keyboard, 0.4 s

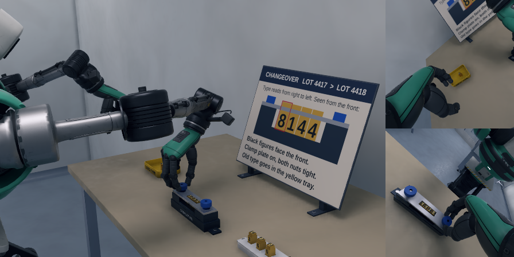R -43 443 1084, 1 100 1, -81 1 -59, 20, tips 14 29 124, 24 64 126, 6 64 125, -10 40 65, -21 39 59. L -227 346 1291, 0 100 -1, -87 0 -49, 51, tips 15 -14 124, 23 -80 126, 6 -79 125, -10 -40 66, -21 -39 59. Base. Camera 511, -1 27 96, 100 4 0

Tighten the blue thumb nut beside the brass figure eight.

R> e46 x16 thumb 2 10 -5 index -1 -5 -2 middle -1 -5 -2 ring 0 0 -3 little 1 1 -3
